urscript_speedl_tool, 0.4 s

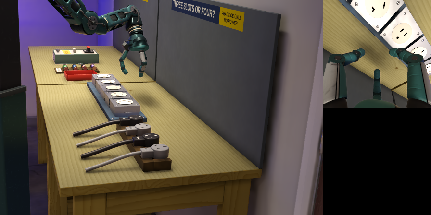R -88 432 1920, 0 100 0, -52 0 86, 68, tips 0 -42 153, 37 21 153, -37 21 153. Base. Camera 568, 1 29 96, 100 -5 0

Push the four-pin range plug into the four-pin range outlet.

speedl(in_tool([0.005, -0.032, 0.011, 0.00, 0.00, 0.04]), a=5)
rq_move(138)
set_thumb([0.000, 0.000, 0.000])
set_index([0.000, 0.000, 0.000])
set_middle([0.000, 0.000, 0.000])
set_base([0.000, 0.000, 0.000])
